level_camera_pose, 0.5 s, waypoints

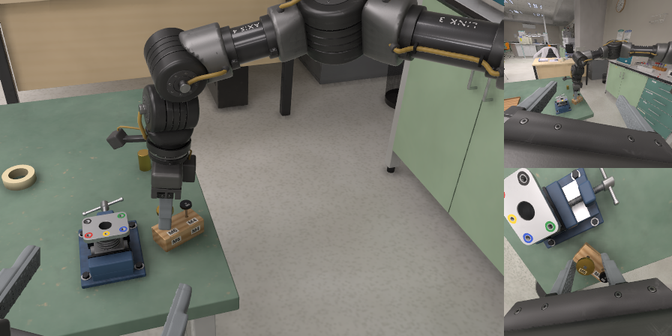R -138 621 721, -11 99 -1, -8 0 100, 48. L -107 321 286, 13 7 99, 97 18 -15, 110. Camera 686, 1 59 81, 100 -2 0
R466655430489599499492500600048 L473580322513507599597518485110

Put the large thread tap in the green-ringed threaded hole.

R465656430489599499492500600008 L473580321
